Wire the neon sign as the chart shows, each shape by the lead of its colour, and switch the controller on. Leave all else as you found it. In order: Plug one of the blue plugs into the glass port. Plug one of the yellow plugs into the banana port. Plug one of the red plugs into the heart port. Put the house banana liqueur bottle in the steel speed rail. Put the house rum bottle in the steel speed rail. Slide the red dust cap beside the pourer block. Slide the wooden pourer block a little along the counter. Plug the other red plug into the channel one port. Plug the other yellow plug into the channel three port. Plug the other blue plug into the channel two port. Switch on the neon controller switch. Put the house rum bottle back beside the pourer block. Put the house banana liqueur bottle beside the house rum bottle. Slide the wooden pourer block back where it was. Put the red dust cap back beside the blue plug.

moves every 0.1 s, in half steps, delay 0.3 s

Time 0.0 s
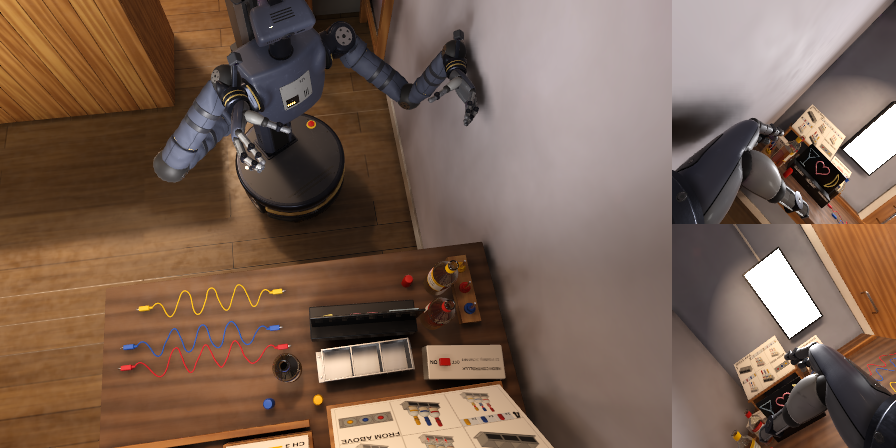C569 R473729390586517452456478413096t515488623i521606624m504606625r487607622l472604602e395783404 L591773448440505420421515560096t515512623i521394624m504394625r487393622l472396602e579852515

hold
R500498500 L500498500
R500494500e500494500 L500492500e500494500
R500486500e500486500 L500486500e500486500
R498480501e500480500 L498480501e500480500
R498474501e500474500 L498474501e498474501
R500468500e500466500 L500468500e500468500
R501462502e500460500 L501462502e500462500
R501456502e500456500 L501456502e502456499
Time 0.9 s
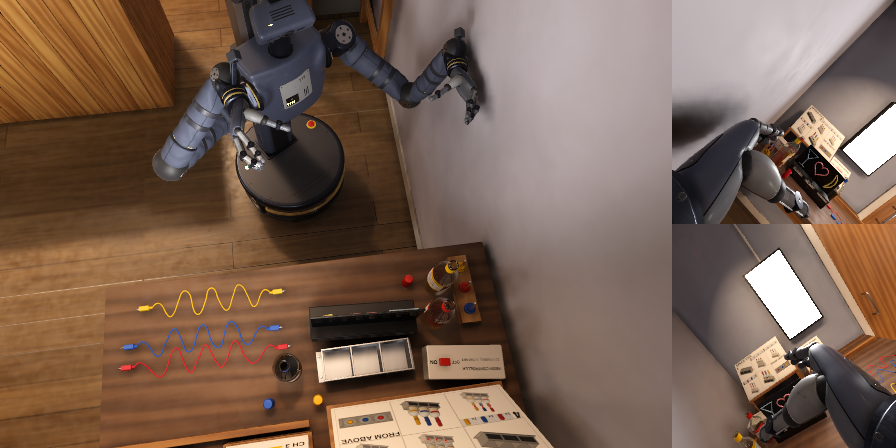C569 R473725390586517452456478413096t515488623i521606624m504606625r487607622l472604602e395779404 L591770448440505420422515560096t515512623i521394624m504394625r487393622l472396602e579848515

R500450500e503454501 L500450500e502452499
R500448500e504452500 L500448500e503450498
R500450500e503454501 L500452500e502452499
R500456500e500458500 L500458500e500458500
R500458500e500458500 L500458500e500458500
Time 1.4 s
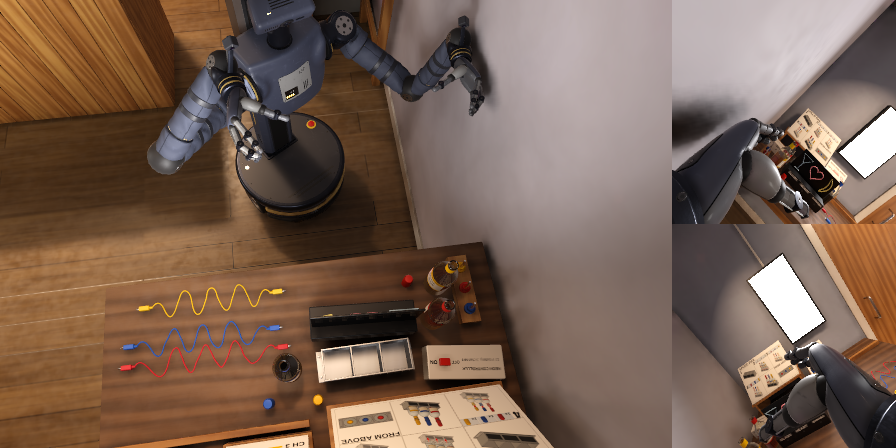C569 R473713389586517452456478413096t515488623i521606624m504606625r487607622l472604602e396767404 L591758448440505420422515560096t515512623i521394624m504394625r487393622l472396602e580835515

R500458500e500458500 L500456500e500458500
R498458501e500458500 L500456500e500458500
R498460501e500460500 L498460501e498460501
R500460500e500460500 L498460501e498460501
R500456500e500458500 L500458500e500458500
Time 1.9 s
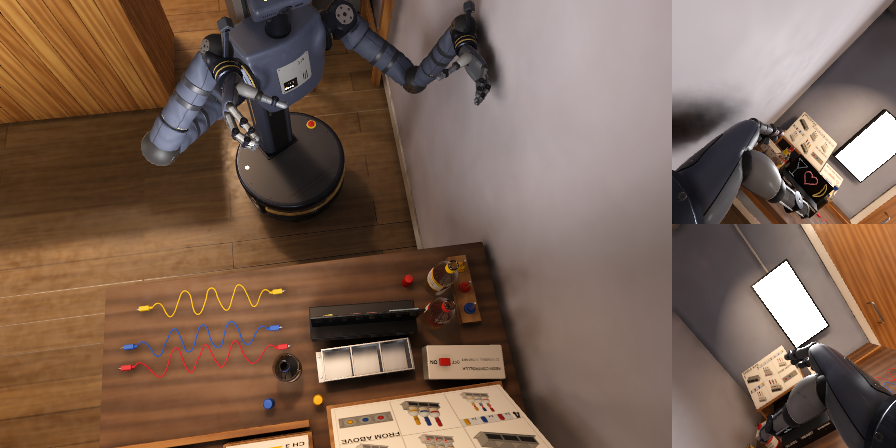C569 R473701389586517452456478413096t515488623i521606624m504606625r487607622l472604602e396756404 L591746448440505420422515560096t515512623i521394624m504394625r487393622l472396602e580824514

R500458500e500458500 L500458500e500458500
R500456500e500458500 L500456500e500456500
R500458500e500458500 L501458502e500458500
R501460502e498458501 L500460500e500460500
R500462500e498460501 L500462500e500462500
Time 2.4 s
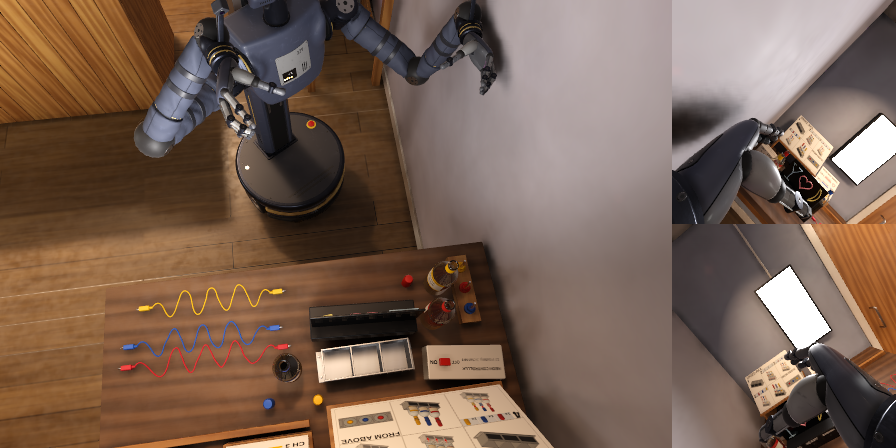C569 R473690390586518452456478413096t515488623i521606624m504606625r487607622l472604602e396744404 L591735448440505420422515560096t515512623i521394624m504394625r487393622l472396602e580812515

R498460501e500462500 L500460500e500460500
R498460501e502460499 L500460500e500460500
R500460500e500460500 L500460500e500460500
R500460500e500460500 L500460500e500460500
R500460500e500460500 L498460501e500460500
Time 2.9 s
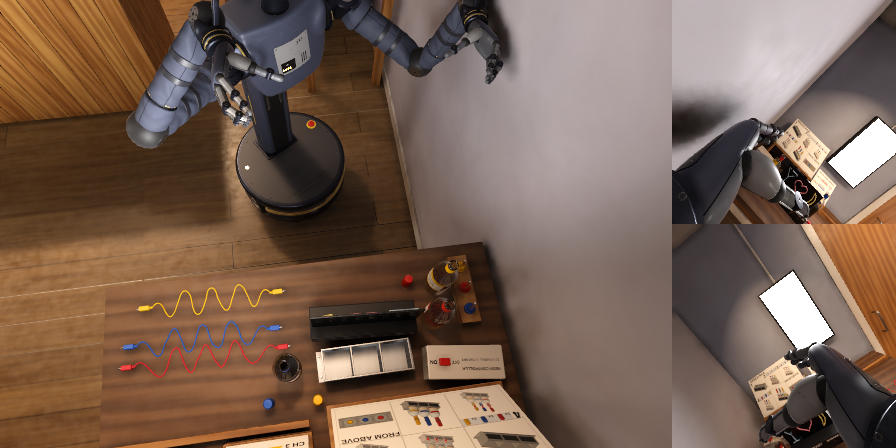C569 R473680390586517452456478413096t515488623i521606624m504606625r487607622l472604602e396736404 L591725448440505420422515560096t515512623i521394624m504394625r487393622l472396602e580804515

R500460500e500460500 L498460501e500460500
R500462500e500460500 L501462502e500462500
R500458500e500458500 L501458502e500458500
R500456500e500456500 L500456500e500456500
R501454502e500456500 L500454500e500456500
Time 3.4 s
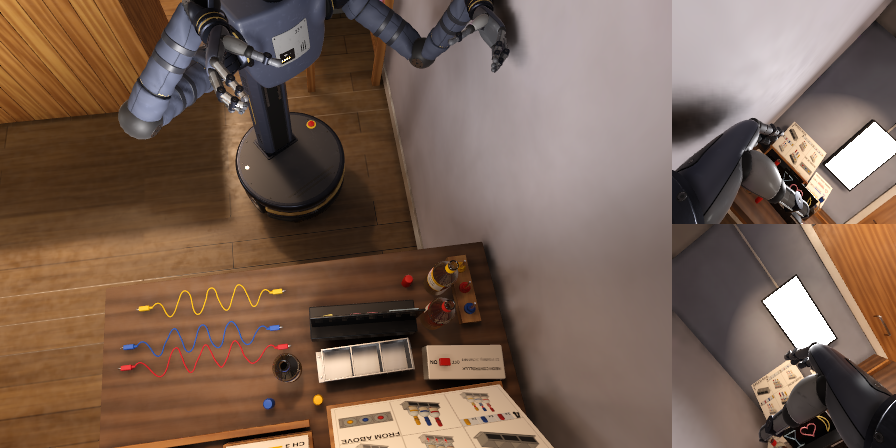C569 R473668389586517452456478413096t515488623i521606624m504606625r487607622l472604602e396723404 L591713448440505420422515560096t515512623i521394624m504394625r487393622l472396602e580791515

R498458501e500458500 L500458500e500460500
R500460500e500460500 L500460500e500460500
R500460500e500460500 L500460500e500460500
R500458500e500460500 L500458500e500460500
R500460500e500460500 L500460500e500460500
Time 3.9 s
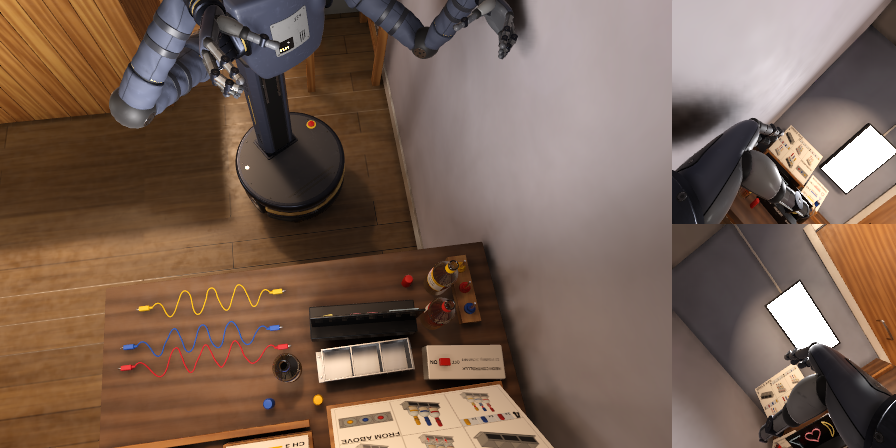C569 R473658390586517452456478413096t515488623i521606624m504606625r487607622l472604602e396713404 L591702448440505420422515560096t515512623i521394624m504394625r487393622l472396602e580781515

R501462502e500460500 L498462501e498462501
R500458500e500458500 L498458501e500458500
R498458501e500458500 L500458500e500458500
R498458501e500460500 L500458500e500458500
R500460500e500460500 L500460500e500460500
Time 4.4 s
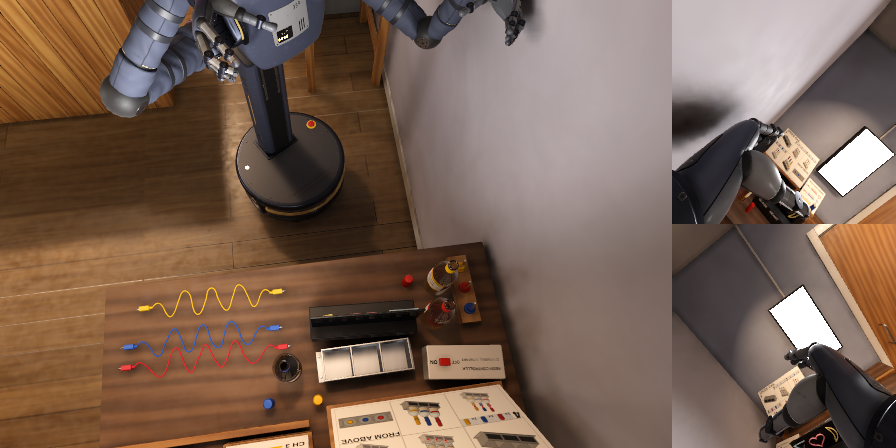C569 R473646390586517452456478413096t515488623i521606624m504606625r487607622l472604602e396700404 L591690448440505420422515560096t515512623i521394624m504394625r487393622l472396602e580768515

R500460500e500460500 L500460500e500460500
R500462500e498460501 L500462500e498462501
R500466500e496462500 L501466502e497466502
R500472500e495468498 L501472502e495472503
R500480500e497476499 L498480501e497480502
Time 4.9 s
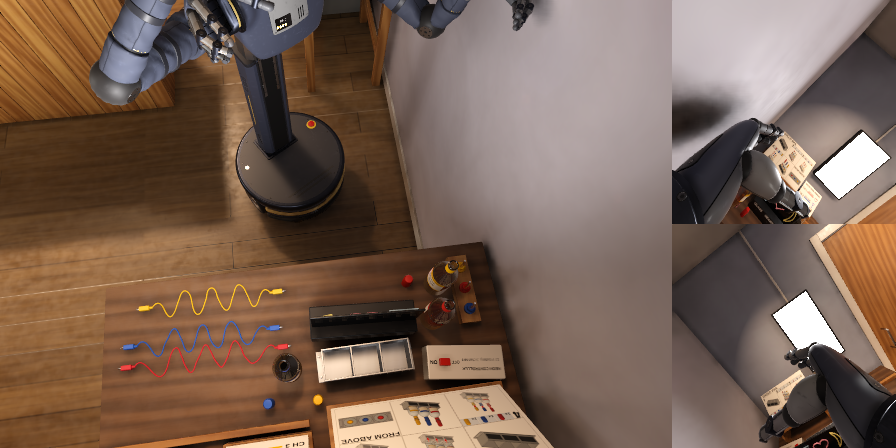C569 R473636390586517452456478413096t515488623i521606624m504606625r487607622l472604602e396691404 L591680448440505420422515560096t515512623i521394624m504394625r487393622l472396602e580759515

R498486501e500486500 L497486499e500486500
R500492500e500494500 L500492500
hold
hold
L500498500
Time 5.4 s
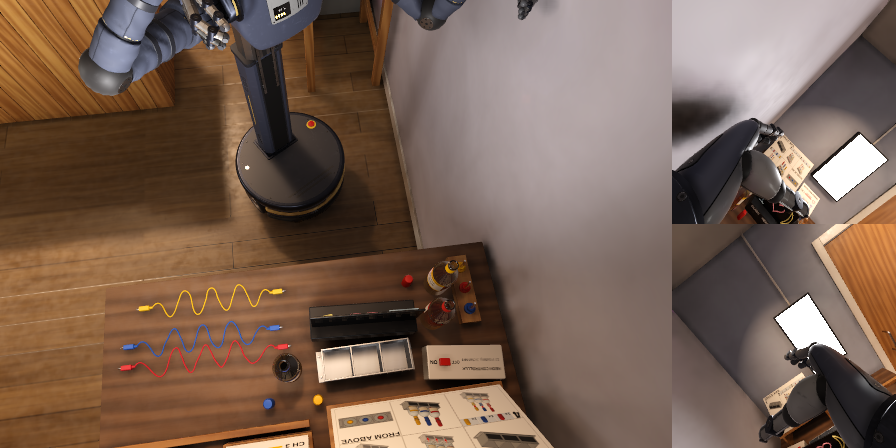C569 R473629390586517452456478413096t515488623i521606624m504606625r487607622l472604602e395684404 L591674448440505420422515560096t515512623i521394624m504394625r487393622l472396602e579752515

hold
hold
R500494500 L500494500
R500482500e500482500 L500482500e500482500
R501464502e500464500 L500464500e500464500
R499452503e500454500 L499452503e502452499
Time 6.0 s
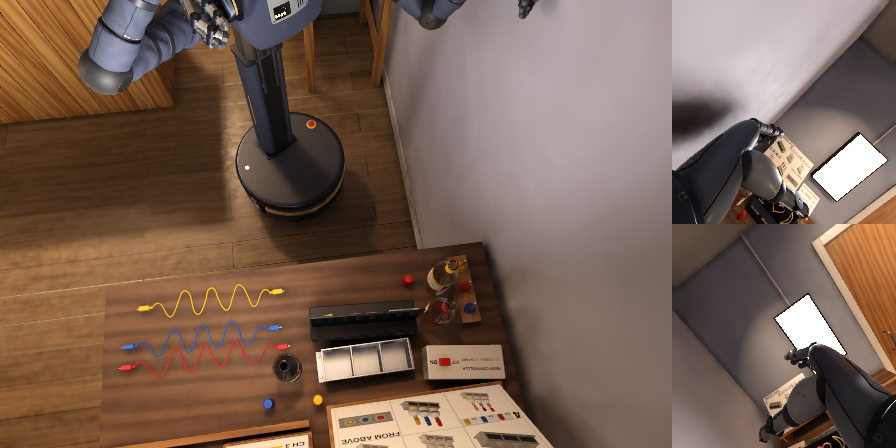C569 R473629389586517452456478413096t515488623i521606624m504606625r487607622l472604602e395683404 L591673448440505420422515560096t515512623i521394624m504394625r487393622l472396602e579752515

R497446504e504452500 L499446503e503448498
R498448501e504452500 L498448501e503450498
R500456500e500456500 L500456500e500456500
R502460499e497460499 L502462499e498460501
R502468499e495464498 L500468500e497468502
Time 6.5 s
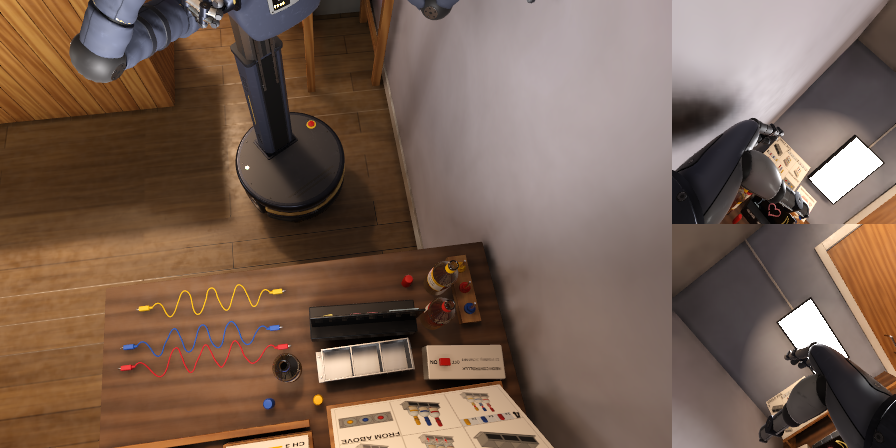C569 R473616390586517452456478413096t515488623i521606624m504606625r487607622l472604602e396672404 L591661448440505420422515560096t515512623i521394624m504394625r487393622l472396602e580740515

R500484500e495480498 Le497482502
L500496500
hold
hold
L500498500
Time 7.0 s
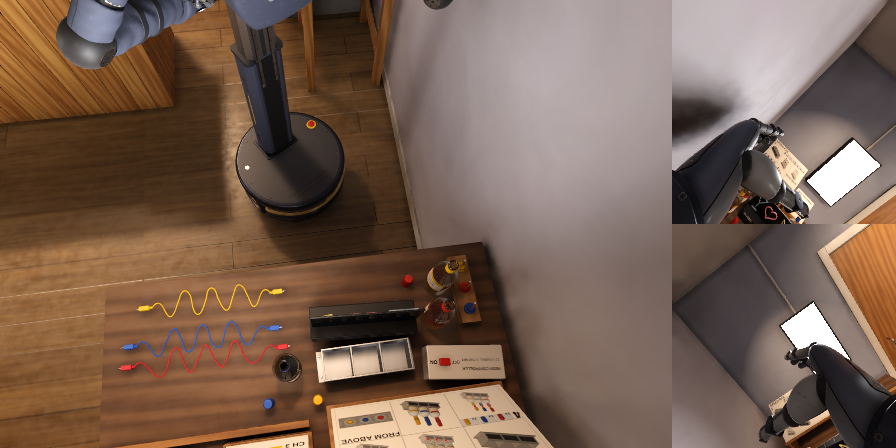C569 R473610390586517452456478413096t515488623i521606624m504606625r487607622l472604602e395664404 L591655448440505420421515560096t515512623i521394624m504394625r487393622l472396602e579733515

hold
Ri499500500m500496500
Ri497500500m500476497r500484501l500495502
Ri496500500m501450480r500456492l502471507
Ri495500500m502446456r502439465l506443491
Rm502467457r503454448l507443463
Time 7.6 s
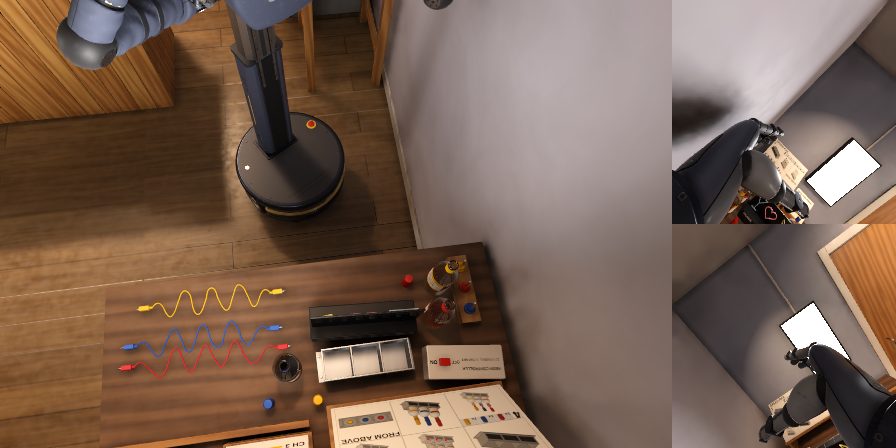C569 R473610390586517452456478413096t515488623i520606624m504603625r487606622l472604602e395664404 L591654448440505420422515560096t515512623i521394624m504394625r487393622l472396602e579733515

Rm501489475l504469455
Rm500498493l501493468
Rm500499495l500500490
Rr500501496l501500496
Rr500501496
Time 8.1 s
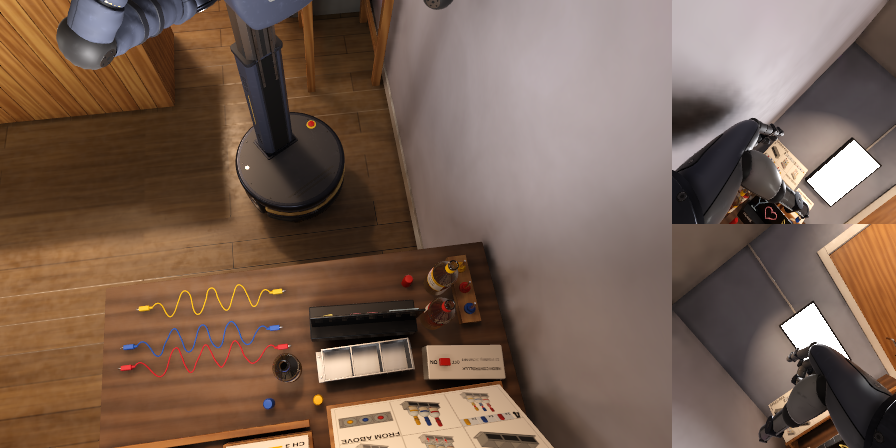C569 R473610390586517452456478413072t515488623i515605624m506544579r490540572l478538567e395664404 L591654448440505420422515560096t515512623i521394624m504394625r487393622l472396602e579733515

hold
hold
hold
hold
hold
R487508477489502509500t500505502i500490502 L497526495509496495500
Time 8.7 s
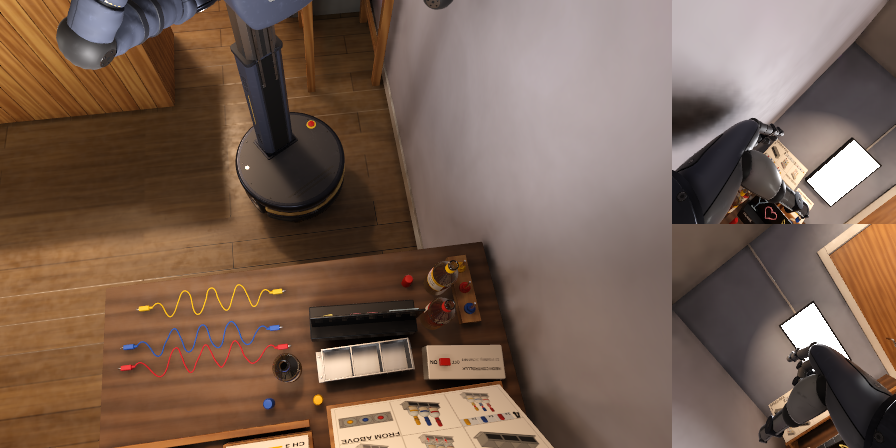C569 R473610390586517452456478413072t515488623i515605624m506544574r490540566l479539560e395664404 L591654448440505420422515560096t515512623i521394624m504394625r487393622l472396602e579733515

R476520449474502519500t500512502i500483502 L496556489519494489500
R462534423461502529500i500484501 L492586482528492484500
R451542413452504538500t500512500i500489500 L487606480533490481500
R450554418451506543500t500509500i500489500 L485618485538490481500
R454562434453508547500t500509499i500489500 L484618493538492481500
R459566447457510549500t500510500i500489500 L485618502537494480500
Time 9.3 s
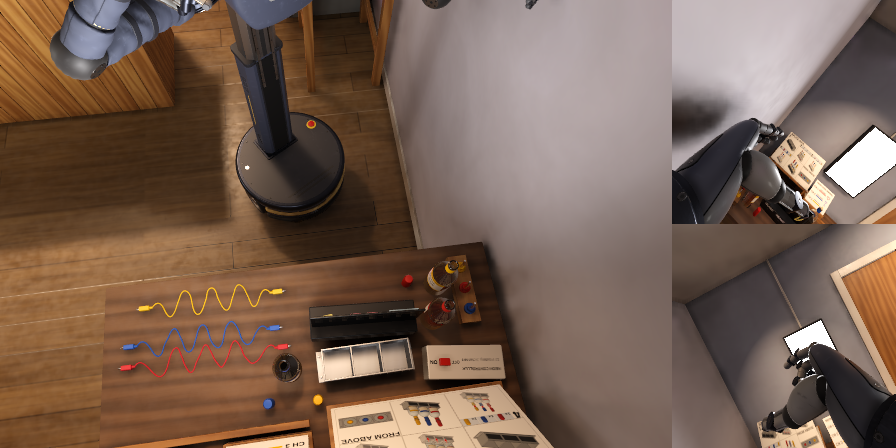C569 R466616375581521445462447424049t515501625i515587626m506544574r490540566l479539560e382678406 L590672445446526420419512558096t515512623i521394624m504394625r487393622l472396602e579739522

R462570457460510552500t500510500i500489500 L486618508538494479500
R465576462464510554500t500510500i500494500 L483618514538496479500
R467580466465510556500t500509500i500495500 L478616519538500481500
R467584470467510555500i500498500 L474614524538502481500
R468586475469510556500t500505499i501490498m500500499r500500499l500501499 L471612530538502481500e485522547
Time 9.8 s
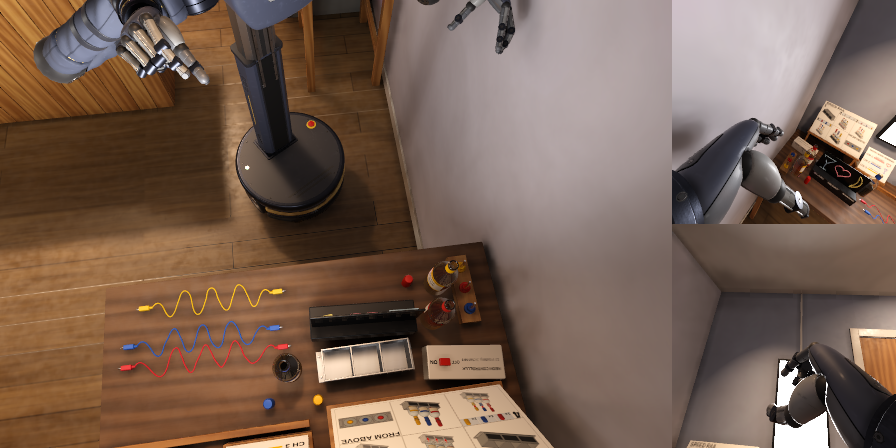C569 R455633360565530430488413452028t515515625i515571626m506543574r490540566l479539560e367691416 L587703445458559430417508556096t515512623i521394624m504394625r487393622l472396602e577746532

R469588481471508560500t500502500i500499500m500500501r499500500 L470610537536504482500
R472588486474508560500t500505499i500496499m501500500r500500499 L470608544536506482500
R473588488474508560500t501512498i501492498m500500497r500500497l500500498 L466604551536508482500
R474590490475506562500t499501500i499503500m499500500r500500501l500499500 L462598555535508485500
R473590492478504563500t499498501i499506501m499500501r500500501 L462588555533508486500
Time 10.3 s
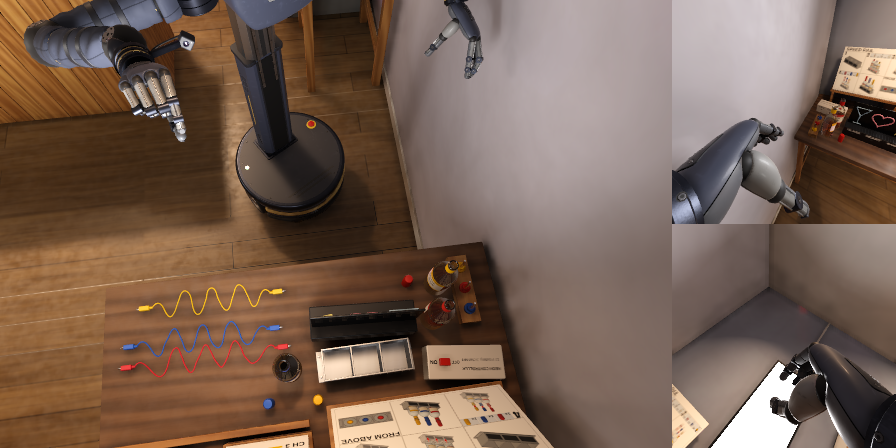C569 R445657353539535415535409478016t515523624i516565625m506543574r490540566l479540559e355697431 L580735454470584456419502559096t515512623i521394624m504394625r487393622l472396602e573752546

R472590495480504562500m500500502e484494537 L466576553530510488500
R472590495481504564500l500500501e488490532 L473558542523508492500
R472590495481502564500t500499500 L481540531517506493500
R473590497483500564500 L491520517
R472588499483500564500
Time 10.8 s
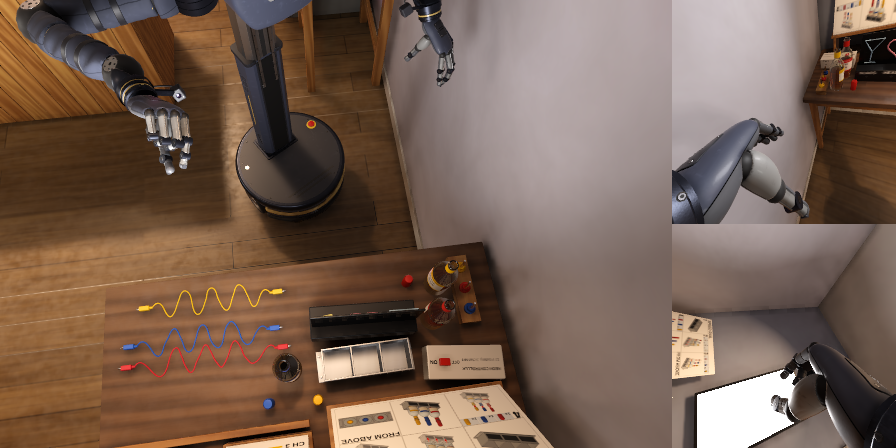C569 R437681350515531406579440493015t515526625i515568625m506543574r490540566l479539559e348695444 L571759470480597485424494565096t515512623i521394624m504394625r487393622l472396602e570753561

R470586500486498565500 L500500500
R470586500486496565500
R469586501488496564500
R467586502488494564500
R465584503489492566500
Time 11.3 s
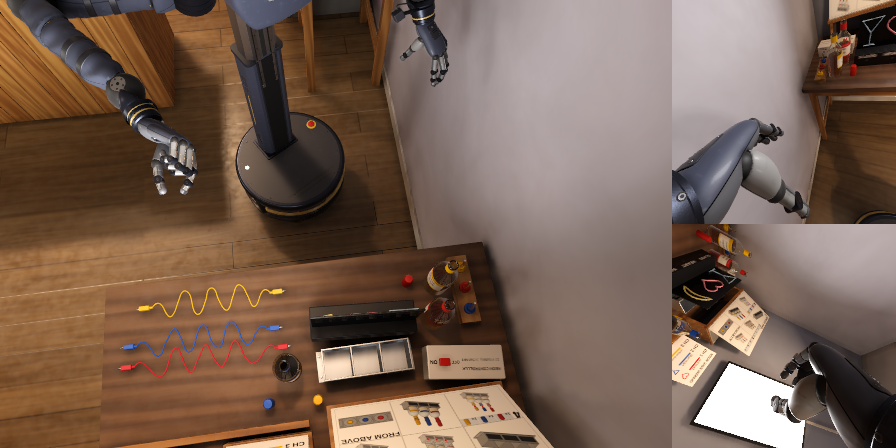C569 R428706350499517401600502499015t515525624i515568625m506543574r490540566l478539560e347685451 L569763473482598490425493566096t515512623i521394624m504394625r487393622l472396602e569753564

R465582503490492565500
R464582506492492564500
R464580506493490566500
R463578507493488566500
R462578510495486565500
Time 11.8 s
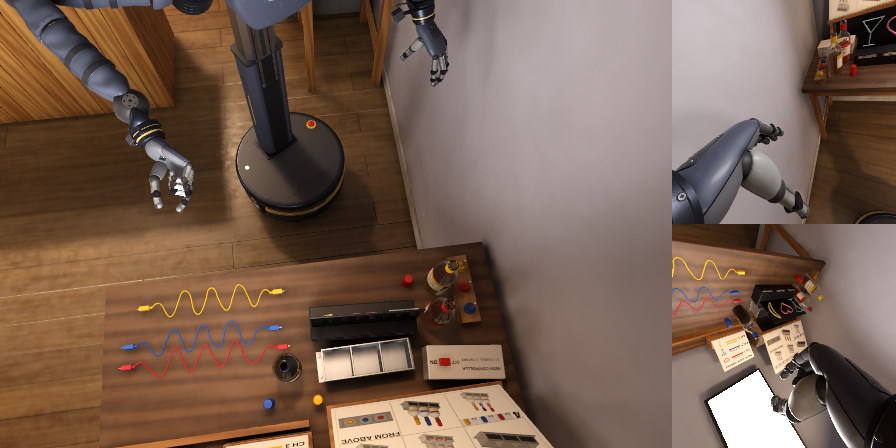C569 R419727350499506400584554502015t515525624i515568625m506543574r490540566l478539560e349677449 L569763473482598490425493566096t515512623i521394624m504394625r487393622l472396602e569753564

R459576513497486564500
R459574513497484564500
R458572514497482564500
R457570517497482564500
R457568522497480564500
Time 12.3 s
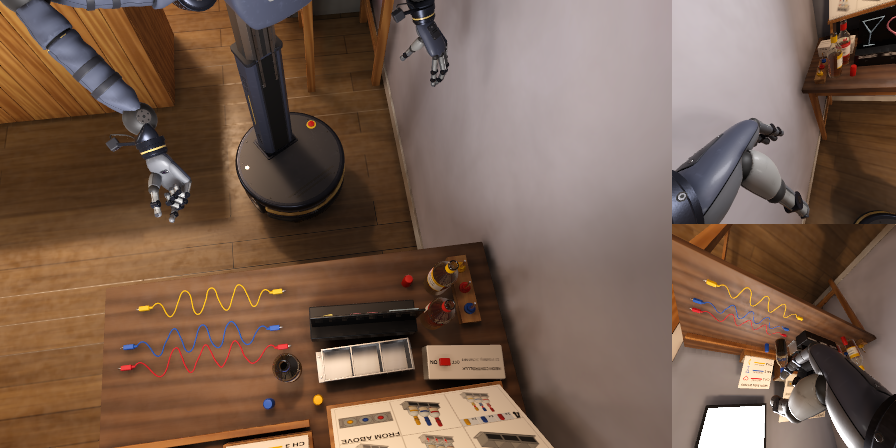C569 R408750353512502401531595506015t515525624i515568625m506543574r490540566l478539560e357668437 L569763473482598490425493566096t515512623i521394624m504394625r487393622l472396602e569753564

R456564524496478562500e511522471
R456560527497478561500
R457558529497476561500
R458556532497474561500
R458552535497474561500
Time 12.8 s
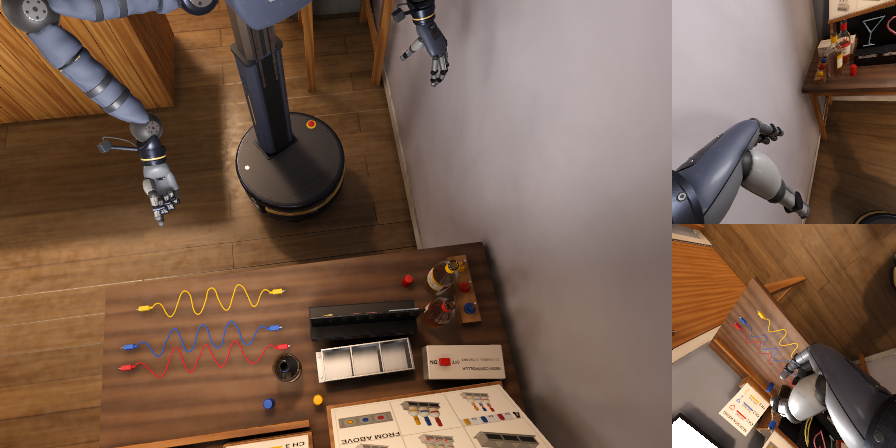C569 R398766358527509404478597503015t515525624i515568625m506543574r490540566l478539560e361671429 L569763473482598490425493566096t515512623i521394624m504394625r487393622l472396602e569753564

R460548539496472559500
R462546542497468557500
R464542546497466557500
R464536550496464555500
R468532554495460553500
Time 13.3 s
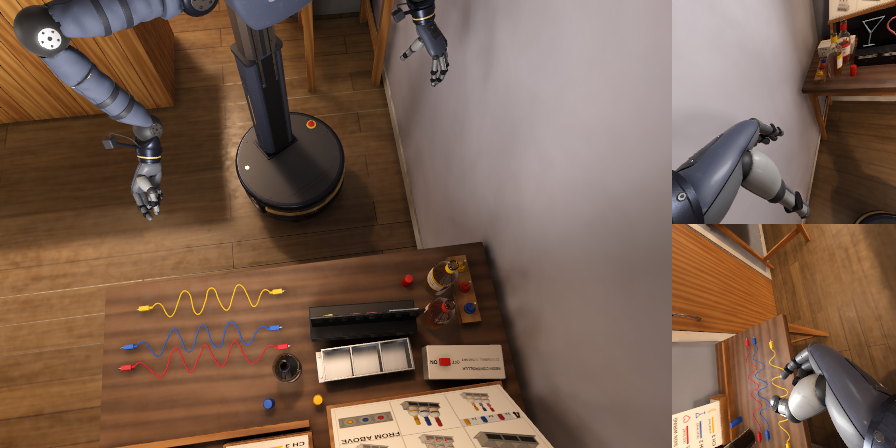C569 R387782369543528414427566485015t515525624i515568625m506543574r490540566l478539560e363681422 L569763473482598490425493566096t515512623i521394624m504394625r487393622l472396602e569753564

R471530560496458550500
R474526565497454548500
R478520572495452544500
R480516580497448540500
R481512584500446537500
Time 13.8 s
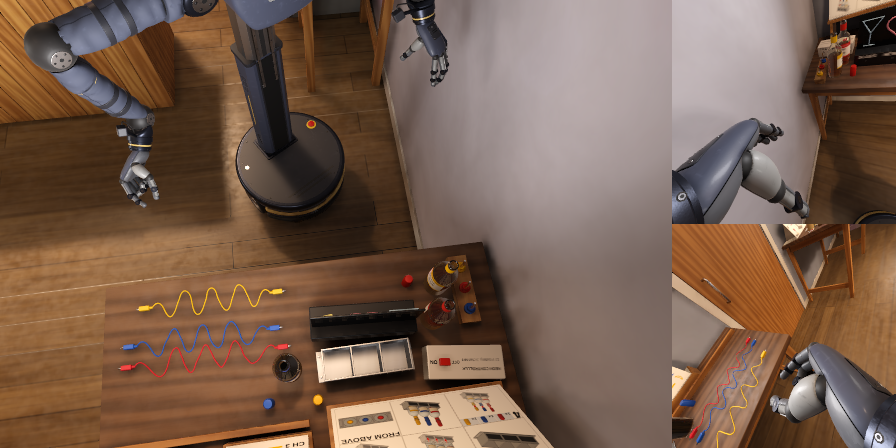C569 R379792385554549432416525451016t515525624i515568625m506543574r490540566l478539560e362689421 L569763473482598490425493566096t515512623i521394624m504394625r487393622l472396602e569753564

R485506584500448530500
R489502579501452522500
R490500565503462517500
R494500547501472511500
R498500524500484504500
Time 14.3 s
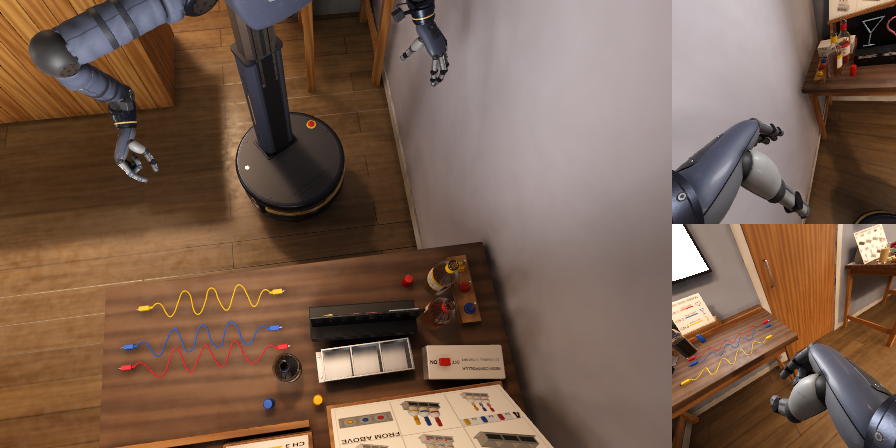C569 R375795406562566457441503419016t515525624i515568625m506543574r490540566l478539560e362693421 L569763473482598490425493566096t515512623i521394624m504394625r487393622l472396602e569753564

hold
R500500500
hold
B500500499
B500500492
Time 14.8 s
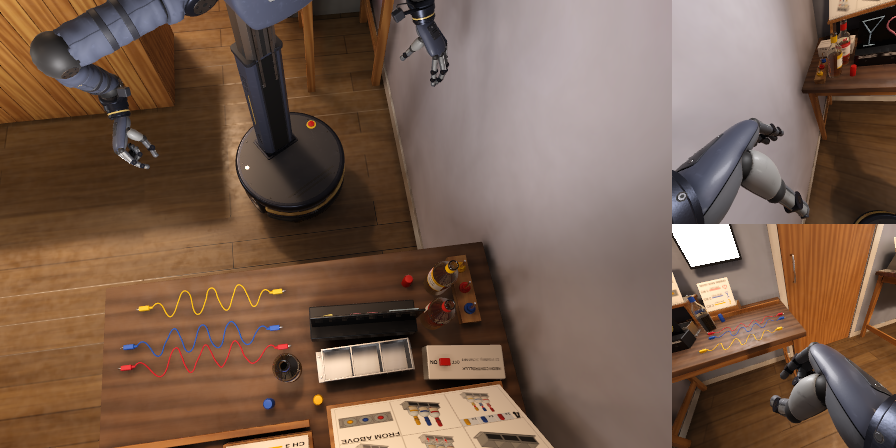C569 R374795415564571469457500410016t515525624i515568625m506543574r490540566l478539560e361694422 L569763473482598490425493566096t515512623i521394624m504394625r487393622l472396602e569753564

B500500480
R498500501 L499500498 B500500464
B500500451
L496498497 B500500440
R497500502 B500500433
L497500499500502500500 B500500428
